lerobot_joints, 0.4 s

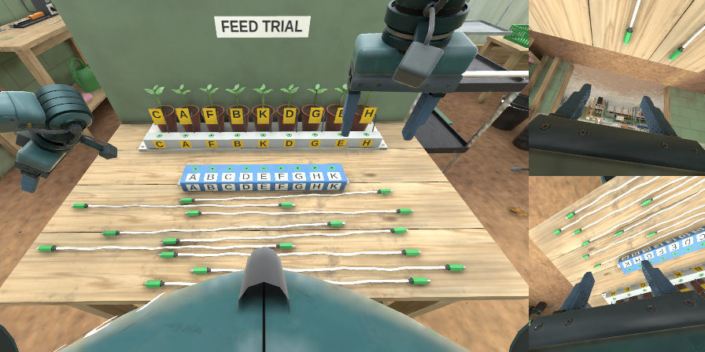R joints 132 42 -107 114 -63 92 -102, 381 -170 286, 7 -8 -99, 19 98 -7, 78. L joints 117 61 -132 107 -116 99 -46, 433 474 141, 1 70 -71, -100 0 -1, 81. Torso joints 355. Base. Head 0 48. Camera 108 0 482, 67 0 -74, 0 -100 0
{"right_j1.pos": 131.6, "right_j2.pos": 42.2, "right_j3.pos": -107.0, "right_j4.pos": 114.5, "right_j5.pos": -63.4, "right_j6.pos": 92.1, "right_j7.pos": -101.8, "right_grip.pos": 71, "left_j1.pos": 116.6, "left_j2.pos": 60.9, "left_j3.pos": -131.8, "left_j4.pos": 106.6, "left_j5.pos": -116.1, "left_j6.pos": 99.5, "left_j7.pos": -46.4, "left_grip.pos": 74, "t1.pos": 355.3, "forward.pos": 0.0, "left.pos": 0.0, "turn_left.pos": 0.0, "pan.pos": -0.1, "tilt.pos": 47.9}

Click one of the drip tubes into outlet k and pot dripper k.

{"right_j1.pos": 128.5, "right_j2.pos": 23.7, "right_j3.pos": -117.0, "right_j4.pos": 114.9, "right_j5.pos": -74.4, "right_j6.pos": 85.3, "right_j7.pos": -63.5, "right_grip.pos": 23, "left_j1.pos": 112.1, "left_j2.pos": 60.9, "left_j3.pos": -130.3, "left_j4.pos": 106.1, "left_j5.pos": -118.3, "left_j6.pos": 98.3, "left_j7.pos": -44.7, "left_grip.pos": 24, "t1.pos": 355.7, "forward.pos": -0.1, "left.pos": 0.0, "turn_left.pos": 0.0, "pan.pos": 0.0, "tilt.pos": 47.8}
